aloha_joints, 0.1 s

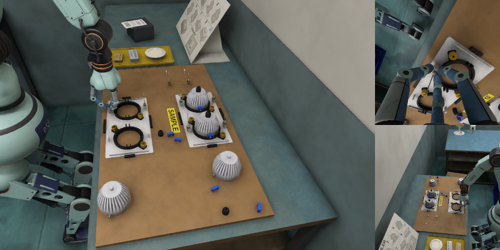R joints 11 8 136 4 27 -14, 293 -62 48, -2 0 -100, 100 0 -2, 7, tips 0 -18 147, 6 4 147, -8 4 147. Torso joints 206. Base. Camera 377 -807 637, 19 70 -69, 98 -22 4
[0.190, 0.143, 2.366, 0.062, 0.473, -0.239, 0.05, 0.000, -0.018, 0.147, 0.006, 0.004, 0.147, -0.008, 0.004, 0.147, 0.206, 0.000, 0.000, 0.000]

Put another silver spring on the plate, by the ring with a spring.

[0.190, 0.154, 2.368, 0.064, 0.461, -0.241, 0.00, 0.000, -0.014, 0.145, 0.001, 0.001, 0.144, -0.003, 0.002, 0.144, 0.206, 0.000, 0.000, 0.000]
